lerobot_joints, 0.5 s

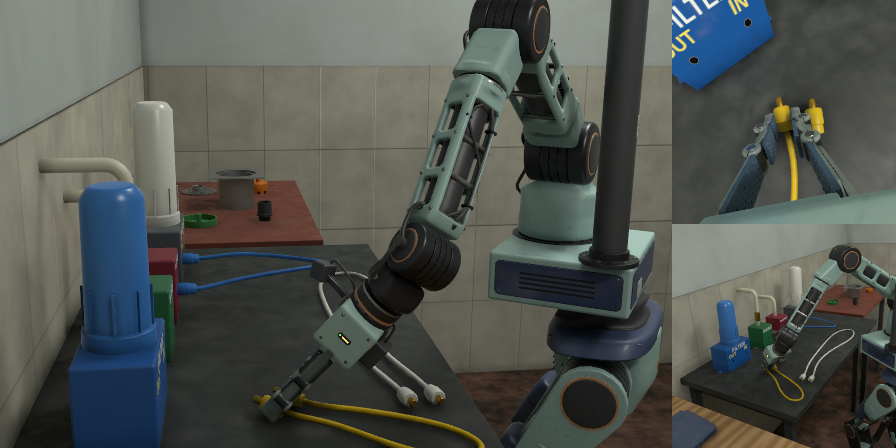R joints -87 50 -2 94 -63 43 127, 254 560 864, 65 12 -76, 17 -99 -1, 20. Torso joints 362. Base. Camera -274 1444 1345, 44 -87 -23, -89 -45 1
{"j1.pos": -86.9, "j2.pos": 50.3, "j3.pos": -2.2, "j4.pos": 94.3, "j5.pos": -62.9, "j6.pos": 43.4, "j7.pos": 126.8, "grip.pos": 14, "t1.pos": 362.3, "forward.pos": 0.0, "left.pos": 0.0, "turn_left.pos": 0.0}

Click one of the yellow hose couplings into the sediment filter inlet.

{"j1.pos": -75.5, "j2.pos": 44.2, "j3.pos": 6.1, "j4.pos": 92.0, "j5.pos": -51.3, "j6.pos": 44.5, "j7.pos": 107.8, "grip.pos": 0, "t1.pos": 362.3, "forward.pos": -0.1, "left.pos": 0.0, "turn_left.pos": 0.0}
